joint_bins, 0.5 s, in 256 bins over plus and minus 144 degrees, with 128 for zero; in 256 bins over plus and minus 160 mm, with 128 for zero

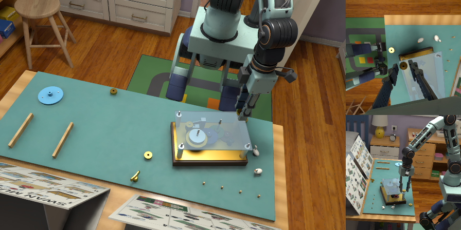R joints 8 15 29 122 -10 45 -78, 396 119 132, 0 0 -100, 96 28 0, 36. Torso joints 279. Base. Camera 980 -31 772, -61 -7 -79, -22 97 9

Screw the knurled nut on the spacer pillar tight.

138 130 139 128 123 129 76 67 128 128 128 128
